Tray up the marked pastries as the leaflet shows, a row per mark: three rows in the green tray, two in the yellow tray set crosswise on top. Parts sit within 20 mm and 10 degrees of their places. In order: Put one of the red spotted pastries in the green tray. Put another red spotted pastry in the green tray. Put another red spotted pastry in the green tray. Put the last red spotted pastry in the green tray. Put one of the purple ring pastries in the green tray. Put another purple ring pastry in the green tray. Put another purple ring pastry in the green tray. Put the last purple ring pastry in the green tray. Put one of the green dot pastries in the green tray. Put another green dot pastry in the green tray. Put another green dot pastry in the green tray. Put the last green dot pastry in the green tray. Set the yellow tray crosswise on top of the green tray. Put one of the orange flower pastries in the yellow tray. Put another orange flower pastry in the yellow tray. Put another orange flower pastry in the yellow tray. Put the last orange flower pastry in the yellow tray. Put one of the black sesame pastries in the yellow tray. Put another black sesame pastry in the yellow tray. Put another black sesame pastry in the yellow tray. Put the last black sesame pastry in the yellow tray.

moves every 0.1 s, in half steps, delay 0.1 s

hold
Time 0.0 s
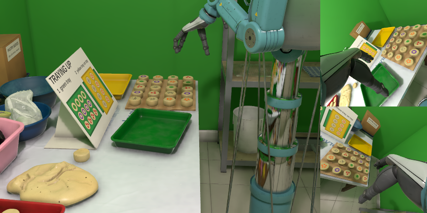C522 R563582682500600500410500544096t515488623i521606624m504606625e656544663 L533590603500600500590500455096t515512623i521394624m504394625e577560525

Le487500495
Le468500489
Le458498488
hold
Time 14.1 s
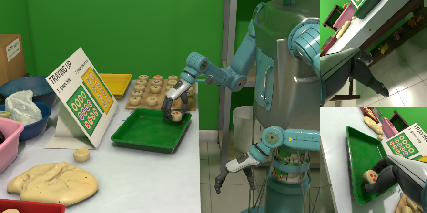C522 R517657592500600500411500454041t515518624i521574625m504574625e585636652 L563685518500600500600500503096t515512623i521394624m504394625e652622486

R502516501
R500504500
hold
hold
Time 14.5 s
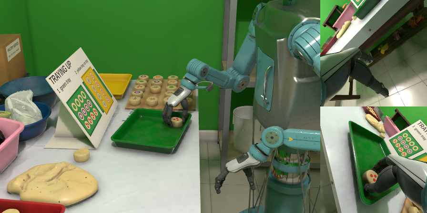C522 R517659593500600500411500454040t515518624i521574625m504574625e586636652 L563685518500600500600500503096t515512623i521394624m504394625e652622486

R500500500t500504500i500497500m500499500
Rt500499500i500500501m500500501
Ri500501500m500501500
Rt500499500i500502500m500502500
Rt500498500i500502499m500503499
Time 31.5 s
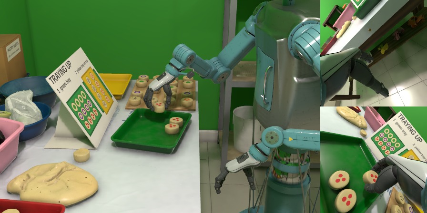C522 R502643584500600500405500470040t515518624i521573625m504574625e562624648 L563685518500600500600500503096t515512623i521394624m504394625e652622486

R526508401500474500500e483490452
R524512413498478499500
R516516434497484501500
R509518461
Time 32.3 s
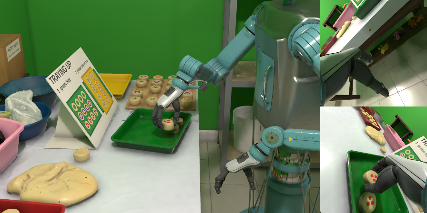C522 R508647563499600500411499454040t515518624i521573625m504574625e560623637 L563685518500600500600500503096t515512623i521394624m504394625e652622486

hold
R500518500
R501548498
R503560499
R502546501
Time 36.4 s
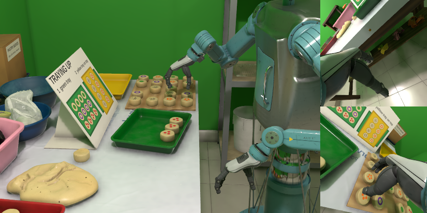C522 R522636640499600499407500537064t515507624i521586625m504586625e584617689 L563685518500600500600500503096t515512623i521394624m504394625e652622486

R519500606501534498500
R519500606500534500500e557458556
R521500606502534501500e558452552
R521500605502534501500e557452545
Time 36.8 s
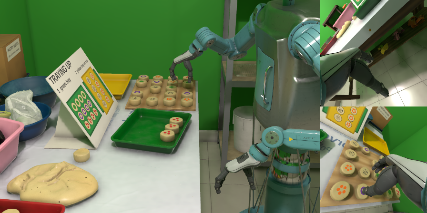C522 R527636663500600500419500559064t515507624i521586625m504586625e597609700 L563685518500600500600500503096t515512623i521394624m504394625e652622486

R521500605500534500500e557454537
R521500606501532498500
R521502606503530499500
R521506606502530501500
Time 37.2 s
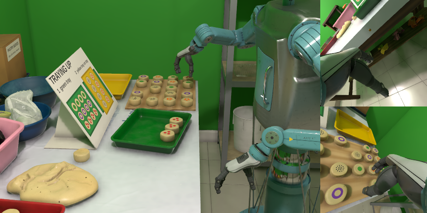C522 R531636685500600499436500577064t515507624i521586625m504586625e609600707 L563685518500600500600500503096t515512623i521394624m504394625e652622486

R519508606502530501500
R519518604503528499500
R519530598502526501500
R516542577502524501500
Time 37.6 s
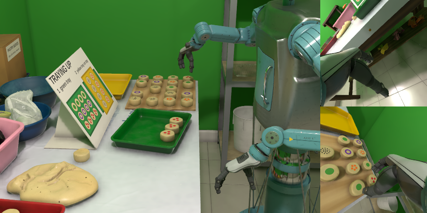C522 R535639708500600500453500588064t515507624i521586625m504586625e618602705 L563685518500600500600500503096t515512623i521394624m504394625e652622486

R512550553500518500500
R505544527500510500500e504508495
R502530511
R499514502
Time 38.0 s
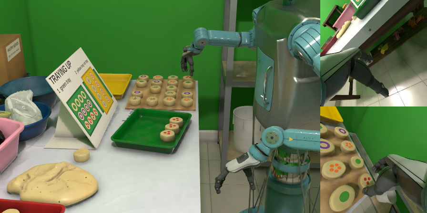C522 R537649718500600499463501593064t515507624i521586625m504586625e620604704 L563685518500600500600500503096t515512623i521394624m504394625e652622486

hold
hold
R500500500
R500504500t500498500i500503500m500503500
R500522500t500497500
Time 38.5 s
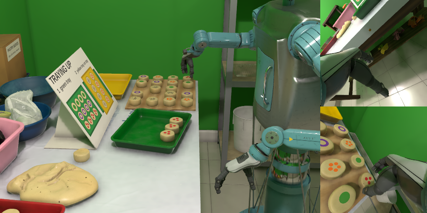C522 R537650718500600500463500593064t515507624i521586625m504586625e620604704 L563685518500600500600500503096t515512623i521394624m504394625e652622486

R498540499t500498500
R500536500
R500522500
hold
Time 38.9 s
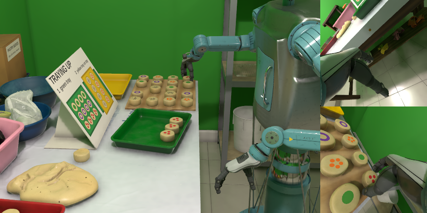C522 R537656718500600500463500593069t515505624i521589625m504589625e620606702 L563685518500600500600500503096t515512623i521394624m504394625e652622486

hold
hold
R500500500t500506500i500495500m500494500
Rt500511500i500489500m500489500
Rt500512500i500488500m500488500
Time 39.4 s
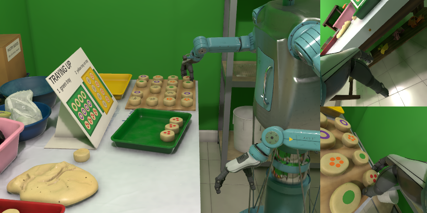C522 R537657718500600500463500593062t515508624i521586626m504585625e620607702 L563685518500600500600500503096t515512623i521394624m504394625e652622486

Rt500511500i500488500m500488500
Rt500498500i500491500m500499500
Rt500503499i500499499
Rt501509499i500499499m500500499
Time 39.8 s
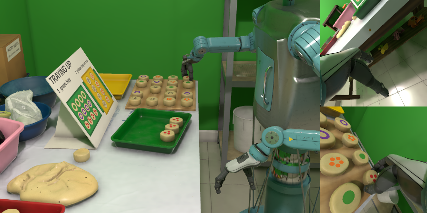C522 R537657718500600500463500593049t515512625i521575626m504577626e620607702 L563685518500600500600500503096t515512623i521394624m504394625e652622486

Rt501512499m500498499
R500486500i499494499m500496499
R500462500i499493499m500495499
R496444482501496498500
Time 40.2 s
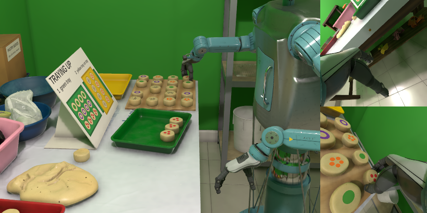C522 R537653718500600500463500593046t515516624i521577625m504577625e620606703 L563685518500600500600500503096t515512623i521394624m504394625e652622486

R490440450501486498500t500508499e487478514
R484454423500478500500e481482512
R480478404500474500500
R477496395500472500500t500509499i500494500m500496500
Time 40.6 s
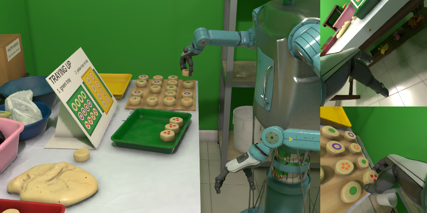C522 R534644703500600500451500587044t515517624i521575625m504576625e616603705 L563685518500600500600500503096t515512623i521394624m504394625e652622486

R478500393500472500500
R478500393498470499500
R478500393498470499500
R478500391498468499500
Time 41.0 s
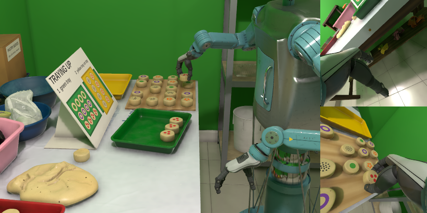C522 R530644680500600501433500574042t515518624i521574626m504575625e606607703 L563685518500600500600500503096t515512623i521394624m504394625e652622486

R478500393497468501500
R478500393499468502500t500510499i500494499m500495499
R478500393500466500500
R478498393498466499500
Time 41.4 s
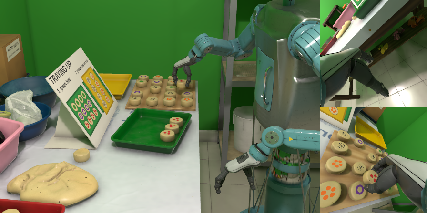C522 R525644656500600501417499556041t515518624i521574625m504574625e594616694 L563685518500600500600500503096t515512623i521394624m504394625e652622486

R478498393498466499500e445528450
R478500391498466499500e446524448
R478500393500466500500e447522444
R479500394500466500500e451520441
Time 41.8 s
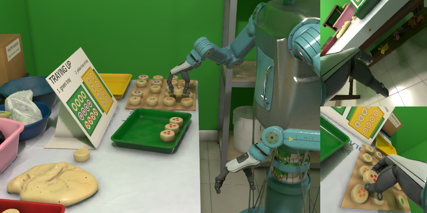C522 R521644636500600501407500536040t515519624i521573625m504574625e582622681 L563685518500600500600500503096t515512623i521394624m504394625e652622486

R479500394497466501500e452516441
R478500393497466501500
R478500393498466499500
R478498393498466499500
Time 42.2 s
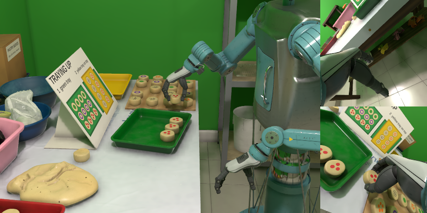C522 R515644610500600501400500509040t515519624i521573625m504574625e572625668 L563685518500600500600500503096t515512623i521394624m504394625e652622486

R479498394498466499500
R479500394499468502500
R478500393499470502500e461488436
R478500393498470499500
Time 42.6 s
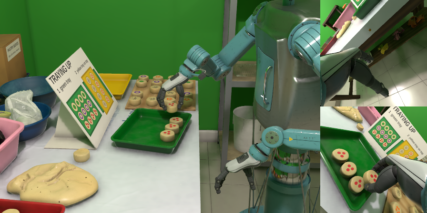C522 R511644590500600501401500487040t515519624i521573625m504574625e563623653 L563685518500600500600500503096t515512623i521394624m504394625e652622486

R477500395498470499500
R479502394497472501500
R479502394497474501500
R479504402500476500500
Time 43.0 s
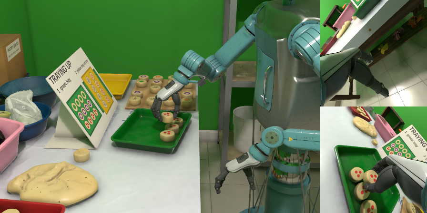C522 R506645564500600500407500464039t515519624i521573625m504574625e556619637 L563685518500600500600500503096t515512623i521394624m504394625e652622486

R481508413499478502500e480472442
R487512434497486501500e481472464
R492512461e486480480
R496510482498498499500e492490491
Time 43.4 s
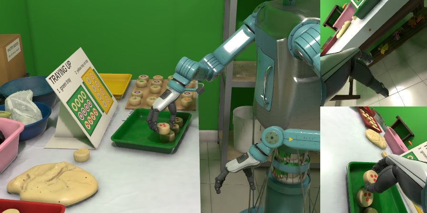C522 R503646550500600501411500454039t515519624i521573625m504574625e552613627 L563685518500600500600500503096t515512623i521394624m504394625e652622486

hold
hold
hold
R502532501e499498510
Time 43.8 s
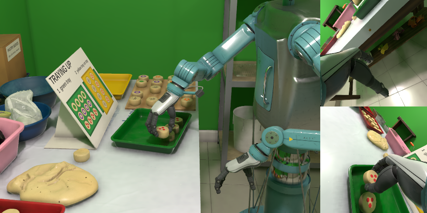C522 R503648549500600500411500454039t515519624i521573625m504574625e552613627 L563685518500600500600500503096t515512623i521394624m504394625e652622486

R503562499e495496513
R500558500e496498511
R500534500e498498506
R500514500e499498504
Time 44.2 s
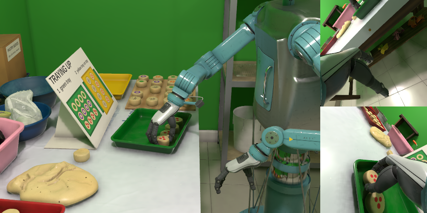C522 R503658549500600500411500454039t515519624i521573625m504574625e551613629 L563685518500600500600500503096t515512623i521394624m504394625e652622486

R500504500e499500502
Re499500502
hold
Rt500506499i500496499m500497499
Rt500502500i500499500m500499500
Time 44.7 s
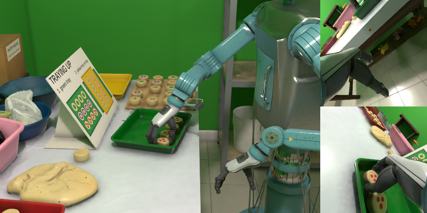C522 R503659549500600500411500454040t515519624i521573625m504574625e551612629 L563685518500600500600500503096t515512623i521394624m504394625e652622486

Rt500499500i500501500m500501500
Rt500499500i500502500m500502500
Rt500499500i500502500m500502500
Rt500498500i500502500m500502500
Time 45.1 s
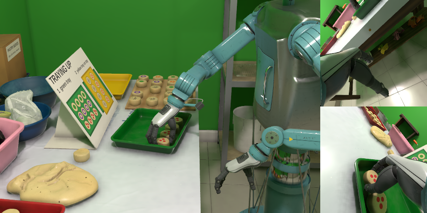C522 R503659549500600500411500454045t515516625i521576625m504576626e551612629 L563685518500600500600500503096t515512623i521394624m504394625e652622486

Rt500495500i500505500m500505500
Rt500490500i500510500m500510500
Rt501492500
hold
hold
